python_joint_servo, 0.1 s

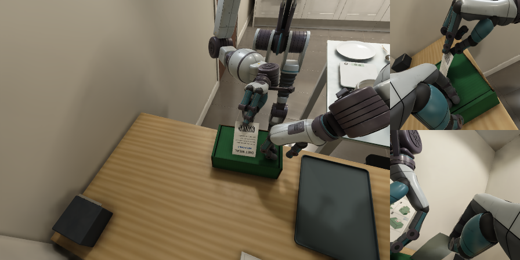R joints 9 14 -40 113 -78 -56 84, 619 -40 1000, 88 -14 -46, 43 -20 88, 0, tips 22 48 153, 26 64 155, 9 55 84. L joints 74 40 -83 89 95 -57 -43, 668 91 941, -1 8 -100, -11 99 8, 24, tips 21 -36 153, 30 -80 154, 6 -80 154. Torso joints 569. Base. Camera 1033 13 1500, -52 -32 -79, -37 92 -13
right.servo_j([0.162, 0.244, -0.701, 1.971, -1.362, -0.981, 1.467])
right.gripper.move(0.000)
right.move_thumb(0.022, 0.048, 0.153)
right.move_index(0.026, 0.064, 0.155)
right.move_middle(0.009, 0.055, 0.084)
left.servo_j([1.298, 0.704, -1.442, 1.548, 1.662, -0.996, -0.754])
left.gripper.move(0.024)
left.move_thumb(0.021, -0.036, 0.153)
left.move_index(0.030, -0.080, 0.154)
left.move_middle(0.006, -0.080, 0.154)
torso.move(0.569)
base.move(0.000, 0.000, 0.000)

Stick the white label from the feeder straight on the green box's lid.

right.servo_j([0.183, 0.236, -0.695, 1.987, -1.326, -0.980, 1.423])
right.move_thumb(0.022, 0.052, 0.152)
right.move_index(0.026, 0.060, 0.154)
left.servo_j([1.297, 0.704, -1.443, 1.547, 1.661, -0.996, -0.755])
left.move_thumb(0.021, -0.035, 0.153)
left.move_index(0.030, -0.081, 0.154)
left.move_middle(0.005, -0.080, 0.154)
